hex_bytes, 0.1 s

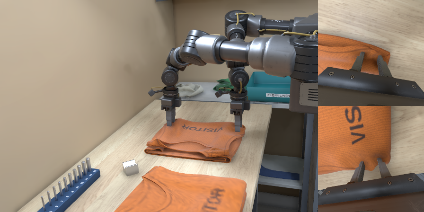R 283 531 1235, 0 100 0, 37 0 93, 38. L 10 531 1347, -5 100 3, 37 0 93, 38. Base. Camera 1470, -3 32 95, 100 8 0

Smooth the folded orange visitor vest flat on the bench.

7FE7FE81A800800800A718047FF81C8087F9800A79800800800
